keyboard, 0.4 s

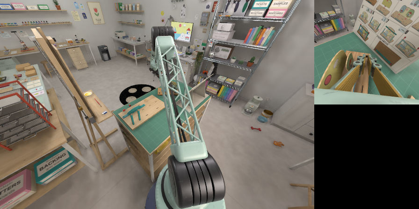R 212 675 1027, 70 71 0, -2 1 -100, 8. Camera 770, 0 67 74, 100 0 0

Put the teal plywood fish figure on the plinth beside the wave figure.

> a73 r16 s30 q9 z5
